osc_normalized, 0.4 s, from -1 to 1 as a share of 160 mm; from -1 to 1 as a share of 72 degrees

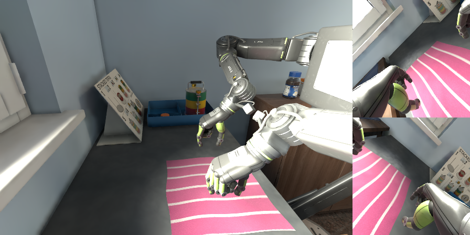R 425 -63 66, 0 -1 -100, 100 8 0, 31, tips 15 15 125, 15 79 125, 6 44 75, -10 40 66, -21 39 60. L 418 161 69, -1 1 -100, -100 3 1, 31, tips 15 -15 124, 15 -78 125, 6 -44 74, -10 -40 66, -21 -39 60. Base. Camera 526 492 420, 4 -91 -41, -100 -4 -1

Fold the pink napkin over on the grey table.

[-0.001, 0.006, 0.001, 0.000, 0.000, 0.000, 0.34, 0.000, 0.000, 0.000, 0.000, 0.000, 0.000, 0.000, 0.000, 0.000, 0.000, 0.000, 0.000, 0.000, 0.000, 0.000, 0.000, 0.006, 0.000, -0.002, 0.001, 0.000, 0.36, 0.000, 0.000, 0.000, 0.000, 0.000, 0.000, 0.000, 0.000, 0.000, 0.000, 0.000, 0.000, 0.000, 0.000, 0.000, 0.031, 0.011, 0.077]
